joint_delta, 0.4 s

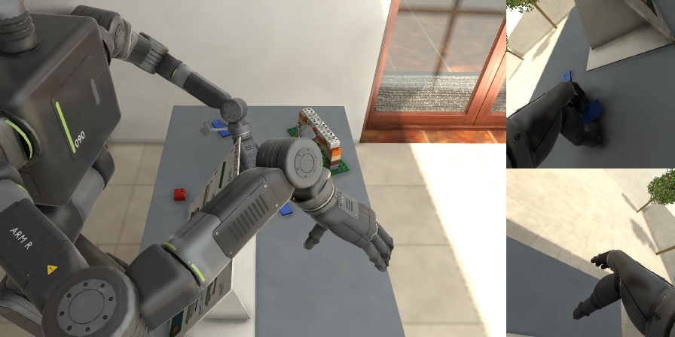R joints 86 37 -80 95 -124 78 -121, 567 -146 1095, 0 0 -100, 100 0 0, 96, tips 15 -12 123, 21 106 124, 4 106 125, -13 107 122, -28 104 102. L joints -8 55 -21 97 80 -42 -53, 321 322 756, 0 0 -100, -60 80 0, 29, tips 16 -17 107, 16 -78 107, 6 -44 75, -10 -40 66, -22 -39 59. Torso joints 382. Base. Camera 478 -599 1688, -11 72 -69, 99 15 0

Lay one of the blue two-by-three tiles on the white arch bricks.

Rt500500500 L501497498496500501496490t501491500i501508501m500500500r500500500l500499499 B500500500
